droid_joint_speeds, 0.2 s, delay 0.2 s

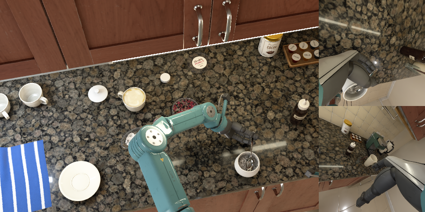R joints 122 14 -83 101 -101 96 -95, 463 2 286, 0 0 -100, 100 0 0, 96, tips 15 -12 123, 21 106 124, 4 106 125. L joints -67 117 45 87 158 -43 78, 531 274 75, 22 -97 -10, -14 -13 98, 27, tips 15 -26 124, 21 -68 125, 4 -68 125. Torso joints 314. Camera -174 126 1579, 37 29 -88, 57 -82 -4

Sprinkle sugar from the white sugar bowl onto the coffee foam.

[0.00, 0.00, 0.00, 0.00, 0.00, 0.00, 0.00, 0.00, 0.000, 0.000, 0.000, 0.000, 0.000, 0.000, 0.000, 0.000, 0.000, 0.00, 0.00, 0.01, 0.00, 0.00, 0.00, 0.00, 0.71, 0.000, 0.000, 0.000, 0.000, 0.000, 0.000, 0.000, 0.000, 0.000, 0.000]
